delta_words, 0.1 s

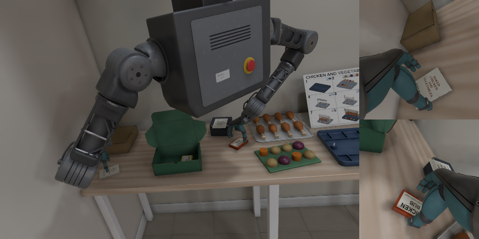R 197 633 1000, 0 100 0, -64 0 77, 72, tips 14 3 124, 24 90 125, 6 90 125, -10 41 66. L -506 628 930, 0 100 -1, 31 -1 -95, 86, tips 15 4 124, 24 -97 125, 6 -97 125, -10 -40 66. Base. Camera 680, -8 42 90, 98 18 0

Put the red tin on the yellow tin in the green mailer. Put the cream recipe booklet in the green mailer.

R right 2 down 27 near 1 open 1t500499500i500501500m500501500r500500500 L right 1 down 22 away 1 tipaway 0 close 1t500500501i500501500m500500500r500500500
